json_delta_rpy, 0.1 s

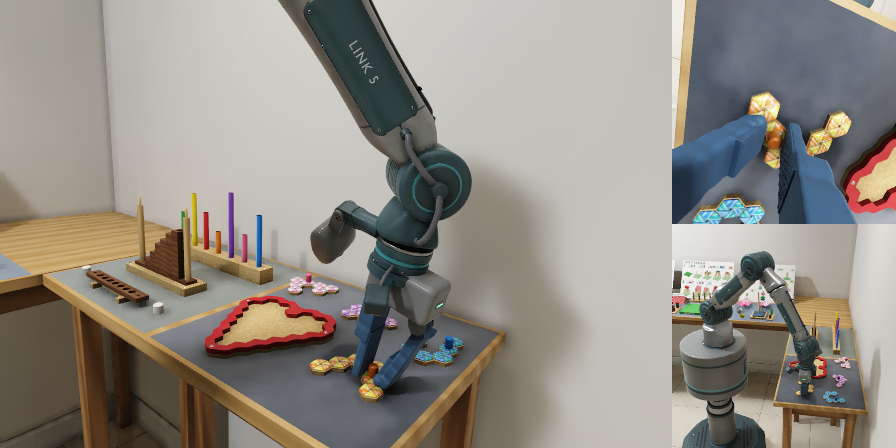R 427 -356 21, 6 22 -97, 26 94 23, 18. Camera -40 -505 307, 90 39 -21, 40 -91 5

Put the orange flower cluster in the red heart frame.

{"arm": {"grip": 0.00}}
